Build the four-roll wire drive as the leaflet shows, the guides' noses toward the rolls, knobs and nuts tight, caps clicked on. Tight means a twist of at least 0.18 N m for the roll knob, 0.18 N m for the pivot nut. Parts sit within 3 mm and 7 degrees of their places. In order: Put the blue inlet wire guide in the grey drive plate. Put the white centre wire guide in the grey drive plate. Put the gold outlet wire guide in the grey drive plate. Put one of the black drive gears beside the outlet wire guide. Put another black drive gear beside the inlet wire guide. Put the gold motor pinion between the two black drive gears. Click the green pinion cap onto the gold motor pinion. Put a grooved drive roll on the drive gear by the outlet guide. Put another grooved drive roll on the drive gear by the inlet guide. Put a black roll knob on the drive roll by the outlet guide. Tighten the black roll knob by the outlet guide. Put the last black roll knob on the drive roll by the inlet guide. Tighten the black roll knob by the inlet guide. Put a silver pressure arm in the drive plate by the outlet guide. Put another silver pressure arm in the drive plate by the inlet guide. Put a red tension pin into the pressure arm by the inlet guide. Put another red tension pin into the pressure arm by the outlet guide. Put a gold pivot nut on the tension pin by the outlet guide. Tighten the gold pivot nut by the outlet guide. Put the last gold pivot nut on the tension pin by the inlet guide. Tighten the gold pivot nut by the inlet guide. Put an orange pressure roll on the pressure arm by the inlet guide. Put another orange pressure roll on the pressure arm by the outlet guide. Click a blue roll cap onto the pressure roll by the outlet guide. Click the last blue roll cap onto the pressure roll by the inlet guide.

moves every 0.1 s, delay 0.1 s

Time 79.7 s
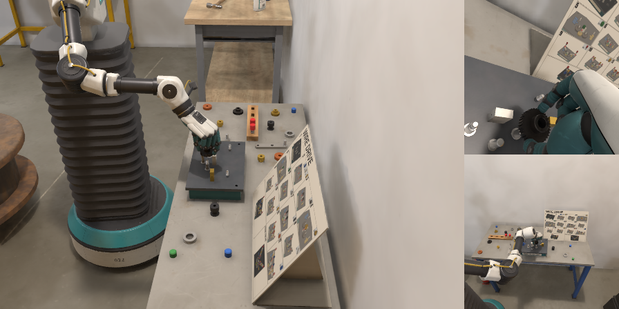C535 R478693536500600500590500457023t515520624i516572625m506545563r490542556l478541551e377640566

hold
hold
R499500501
R499503500
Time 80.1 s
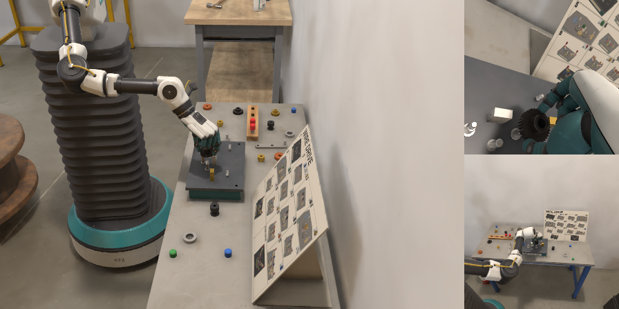C535 R478693536500600500590500457024t516520625i515572625m506545563r490543556l478541551e377640566

R499504500
R499504500
R499504500
R499504500
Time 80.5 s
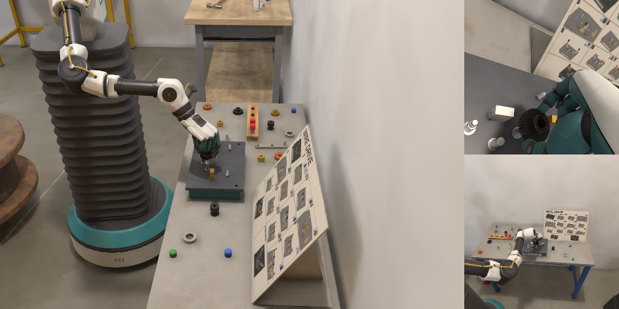C535 R478695535500600500590500457024t516520625i515572625m506545563r490543556l478541551e377641567

R499503501
R499503501
R499504501
R500504501
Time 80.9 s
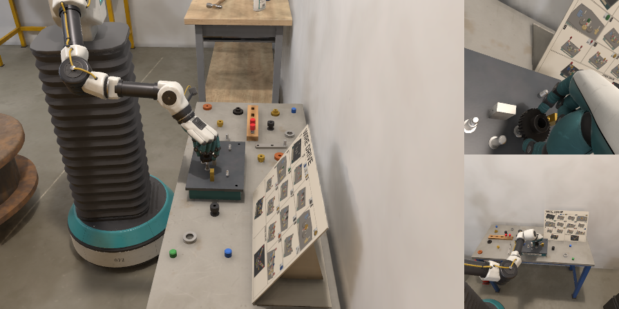C535 R478697535500600500590500457024t516520625i515572625m506545563r490543556l478541551e378642568

R500504501
R500504501
R499505501
R499504502
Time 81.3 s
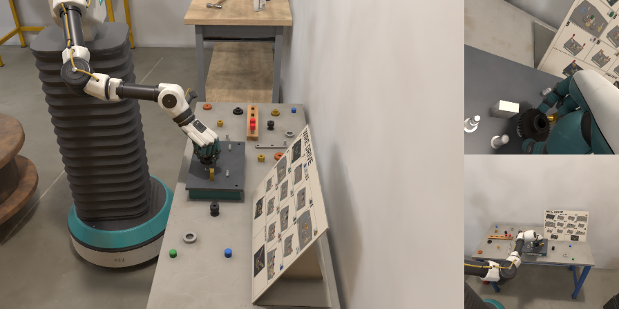C535 R478700535500600500590500457024t516520625i515572625m506545563r490543556l478541551e378644569

R499504501t500514497
R500504501
R500504501
R499504501
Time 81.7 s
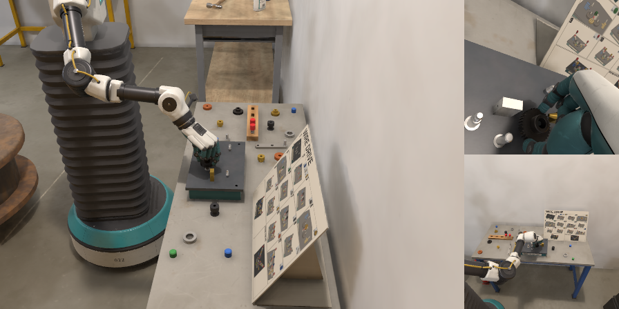C535 R478703535500600500590500457023t516520625i515572625m506545563r490543556l478541551e379645570

R499504501
R499504501
R499504501
R499504501
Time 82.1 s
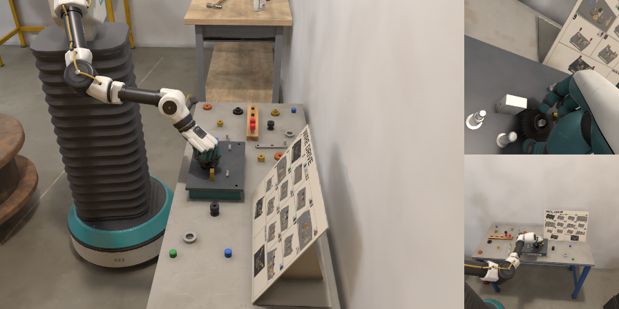C535 R478705535500600500590500457023t515520624i515572625m506545563r490543556l478541551e380647572

R499504501
R499503501
R499501501
hold
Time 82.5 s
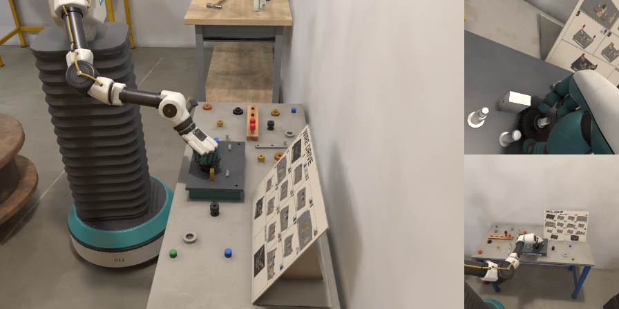C535 R478707535500600500590500457023t515520624i515572625m506545563r490543556l478541551e380648573

hold
Rt500509499i501491499
R499498501t500502500i500498500
Rt500498500i500501500
R499495501t500496500i500503500
R500484501t500493500i500506500m500500501r500500501l500500501
R501471504500499500500i500507500m500499505r500499504l500499503
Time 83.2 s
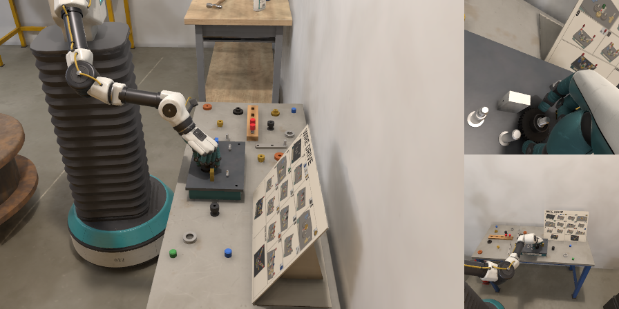C535 R478707535500600500590500457028t515517625i515576626m506545563r490543556l478541551e380648573

R503465516500495500500i500504500m500498507r500497505l501497504
R506468532500490500500m500498508r500498506l501498505
R510481548500486501500m500500506r500500503l500500503
R513494557500484501500m500500504r500500502l501499502
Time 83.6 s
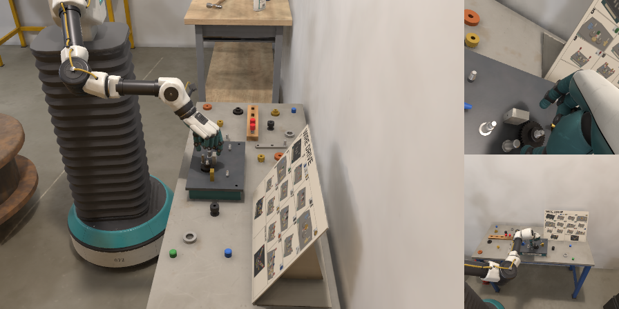C535 R479696541500600500593500463034t515513625i515581626m506543570r490540561l479539555e377643568

R514503562500482500500r500500502l500500502
R514505562500481500500
R514504562500480500500r500500502l500500502
R514504562501479500500r500500502l501500502
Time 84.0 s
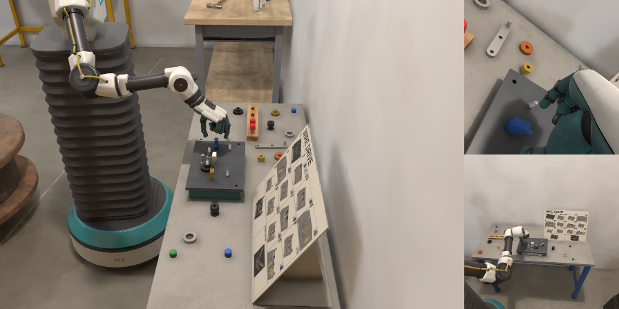C535 R485696567500600499599500490035t515512625i515581626m506543574r490540564l478539558e381652577

R513504562501479500500
R513504561500479500500
R513504562500478500500
R514504561500478500500m500500501
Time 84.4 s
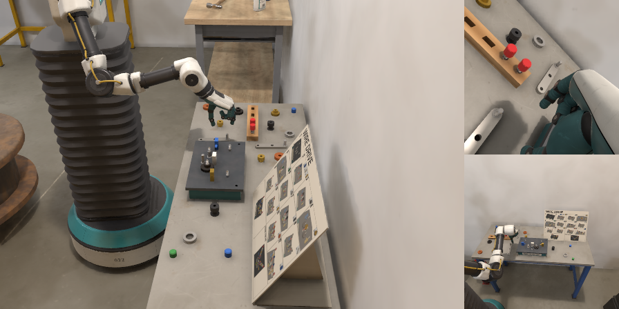C535 R490698589500600500599500515035t515512625i515581626m506543574r490540566l479539560e388660592

R513504561500479500500
R513504561500479500500
R513504562501480500500
R513504561501480500500
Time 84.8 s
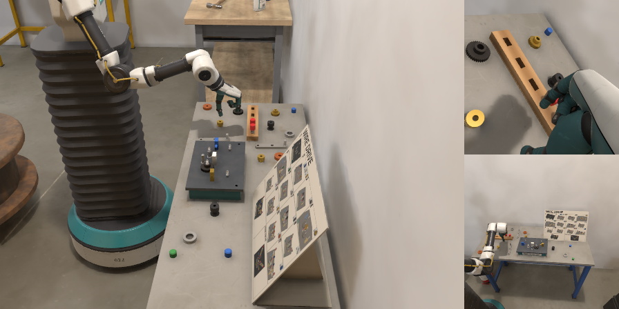C535 R497701616500600499588501547035t515512625i515581626m506543575r490540566l479539560e397664610

R513504562500481500500
R512504561500483500500
R512503558500485499500
R510504551500487499500
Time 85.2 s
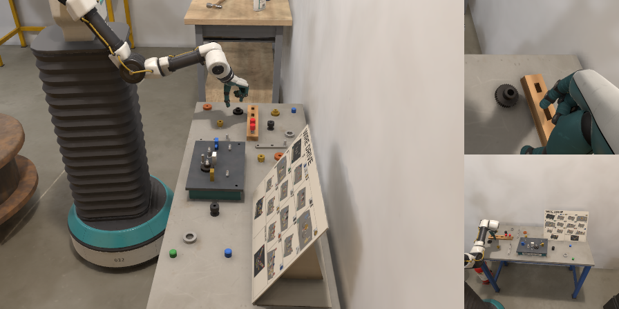C535 R502703641499600500573501568035t515512625i515581626m506543575r490540566l479539560e407662628

R507509537500491500500
R504513524500495500500
R501510511
hold
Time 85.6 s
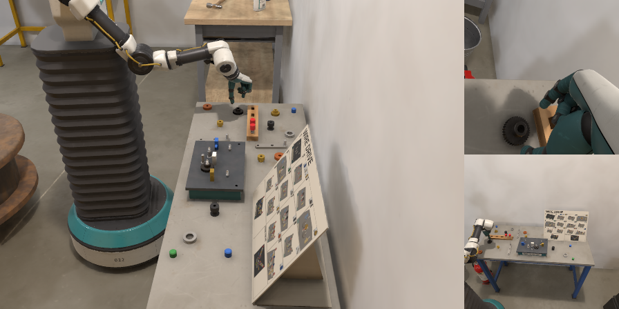C535 R505708654499600500565501576035t515512625i515581626m506543575r490540566l479539560e413658638

hold
hold
hold
R499506501
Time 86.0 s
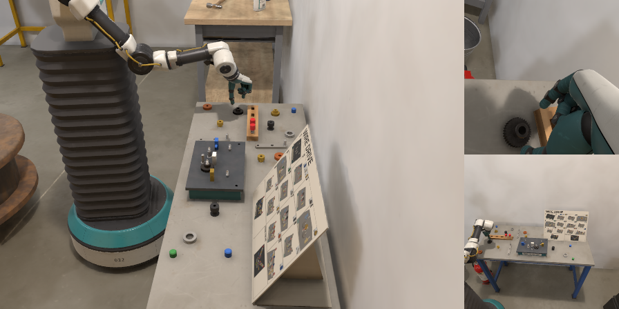C535 R505708654500600500565500576035t515512625i515581626m506543575r490540566l479539560e413658639

R499515501501500500500
R498523500
R498525500
R499523501
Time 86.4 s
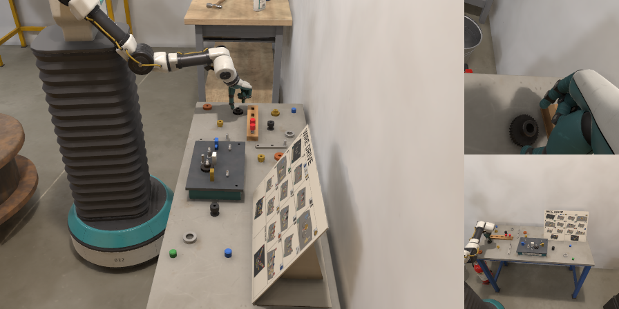C535 R505715654499600501565500576035t515512625i515581626m506543575r490540566l479539560e413657638

R499517501
R499509501
hold
hold
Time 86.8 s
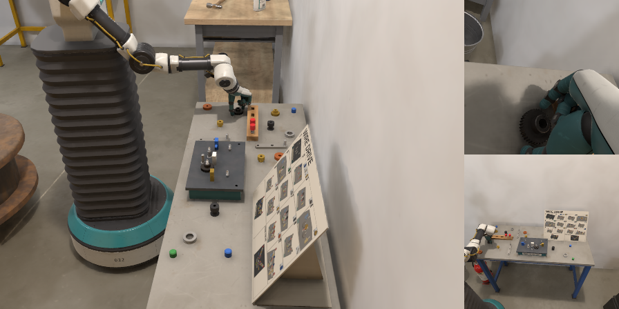C535 R505722654500600501565500576034t515512625i515581626m506543575r490540566l479539560e414657638

Rt500505500i500495500
hold
Ri500495500
Rt499504500i500494500
Rt499504500i500494500
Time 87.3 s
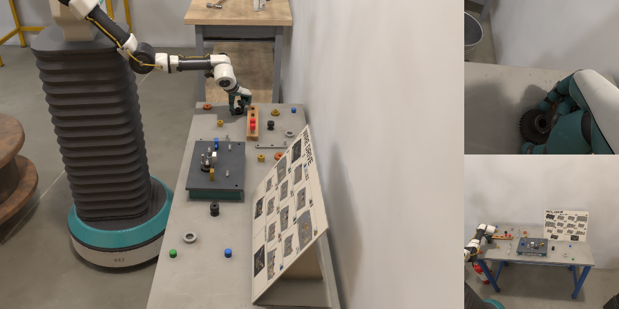C535 R505722654500600501565500576029t515516625i515577626m506543575r490540566l479539560e414657638

Rt500504500i500494500
Rt500501500i500498500
Rt501505499i501493499m500500499l500500499
Rt501510498i502489498m500500497r500500497l500500498
Rt501514497i502485496l501500497
R498498499m500500497r500500497
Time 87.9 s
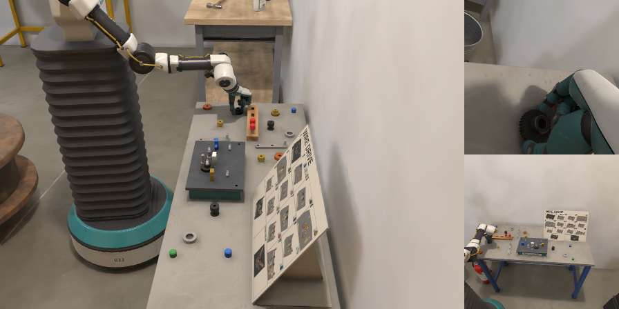C535 R505722655500600501565499576024t515519625i515573626m507543574r490540566l479539559e414657638

R497490494499501499500i501485497m500500497r500500497l501501497
R495480487m500500497r500500497
R492475472499503499500t501514497m500500497r500500497l500500498
R488476458500505500500m500500497r500501497l500500498
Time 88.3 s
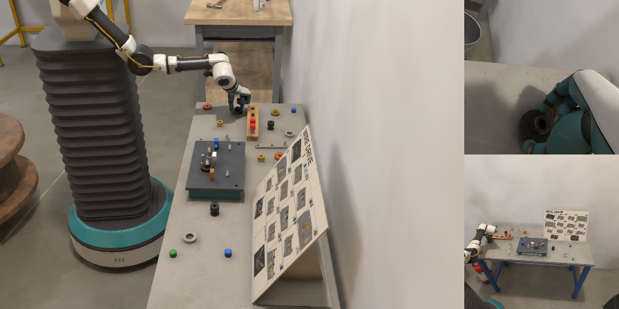C535 R505720653500600500566500576023t515519624i515572625m507543570r490540562l479539556e412659637

R486479449500506501500
R485481447500507500500t500514498m500500497r500501497l500501498
R485482447500508500500
R484482447500509500500
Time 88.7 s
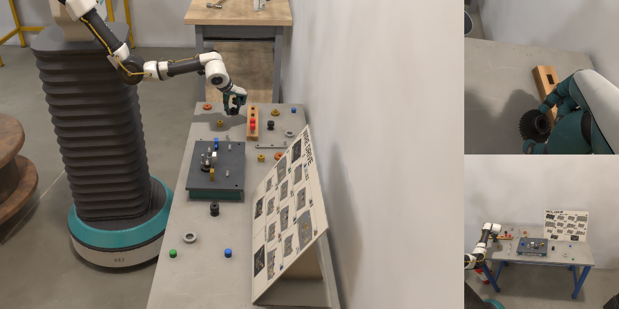C535 R500710633501600500571500570023t515520624i514572625m507543566r490541558l479540553e405663624

R485482447500509501500m500501498r500501499l500501499
R485482446500509501500
R485482447500509500500
R485482447500510500500
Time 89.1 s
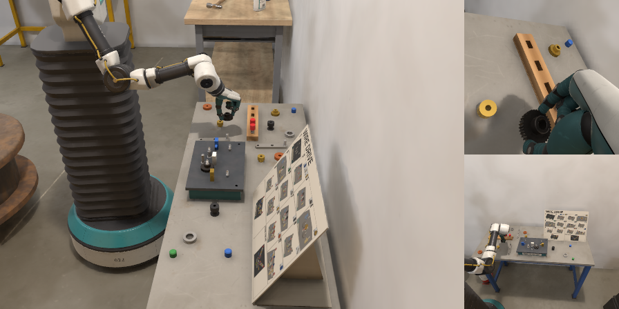C535 R494704611500600500580500560024t515519624i514572625m507544563r490542556l478541551e397663605

R484482446500510500500
R485482447500510500500
R485482446500509500500
R485482447500509500500
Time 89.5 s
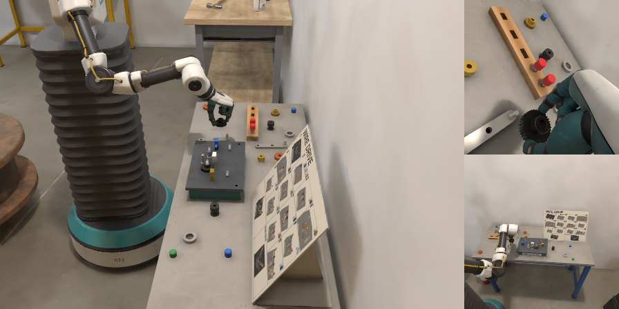C535 R488698589500600500587500549024t515519624i514572625m507544563r490542556l478541551e388656586

R485482447500508500500
R485483448500508500500
R486489451499507500500
R487496456499505500500
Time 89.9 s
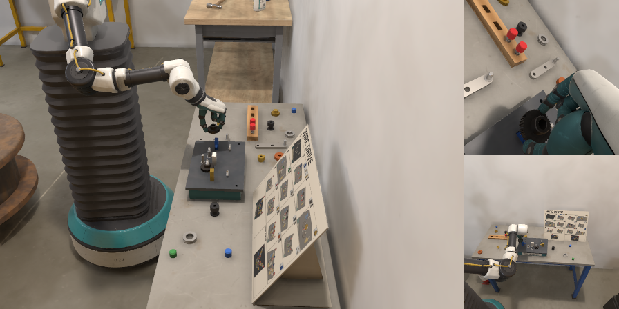C535 R482691568500600500592499538024t515519624i514572625m507544563r490542556l478541551e381642568

R491506470500503500500
R495512482500502500500
R498510494
R499503499
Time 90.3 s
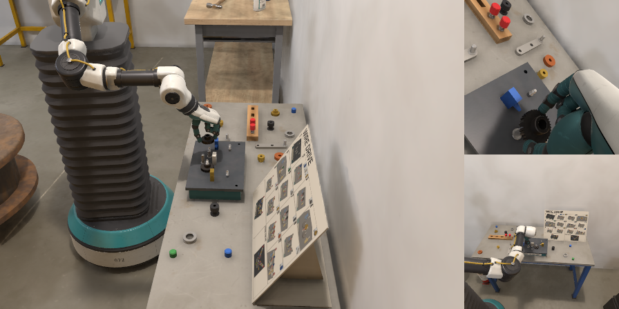C535 R478693554500600500594500533024t515519624i514572625m507544563r490542556l478541551e378635563

hold
hold
R500499501
R501501501
R502503501
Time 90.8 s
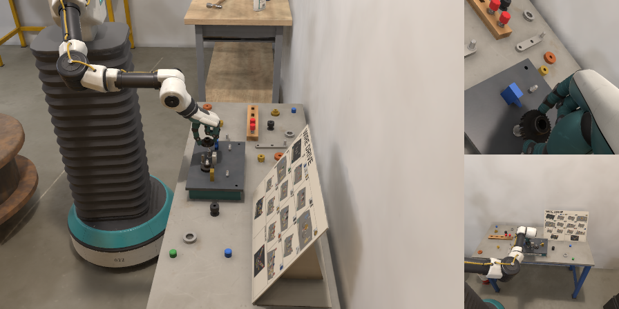C535 R478695553500600500594500533024t515519624i514572625m507544563r490542556l478541551e379636563

R502503501
R502503502
R500504502
R499504501
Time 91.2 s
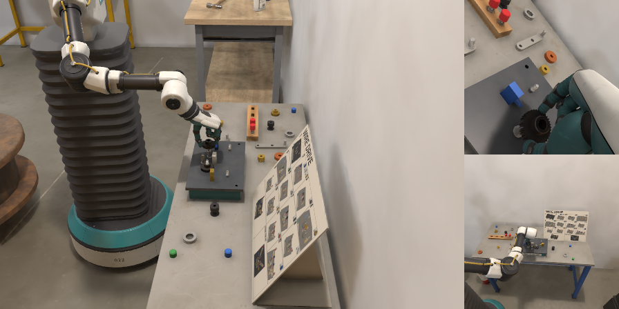C535 R479697553500600500594500533024t515519624i514572625m507544563r490542556l478541551e380638565

R499504501
R500504501
R500504502
R499504501
